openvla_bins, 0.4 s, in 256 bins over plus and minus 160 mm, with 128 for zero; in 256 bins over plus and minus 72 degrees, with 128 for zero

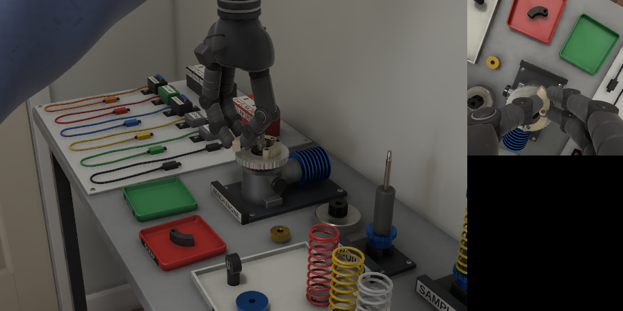R 10 -33 996, 1 89 45, -73 -30 62, 3, tips 0 -14 176, 15 10 178, -15 12 178. Camera 529, -1 -90 -45

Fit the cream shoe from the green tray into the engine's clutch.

128 132 131 129 128 127 0 128 128 128 128 128 128 128 128 128
